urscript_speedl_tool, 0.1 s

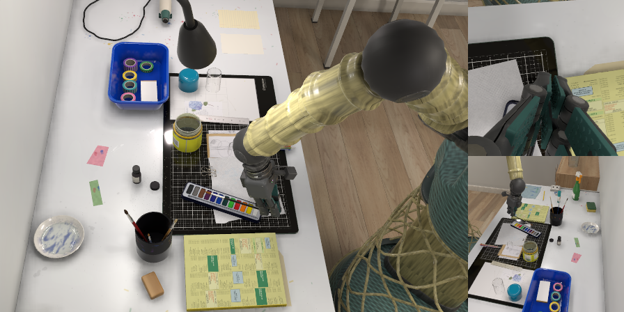R 216 1103 707, 33 94 -11, -32 0 -95, 3. Camera 1183, 9 78 62, 99 -11 0

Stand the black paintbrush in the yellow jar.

speedl(in_tool([-0.061, 0.020, -0.209, -0.43, 0.58, 0.64]), a=5)
rq_move(255)
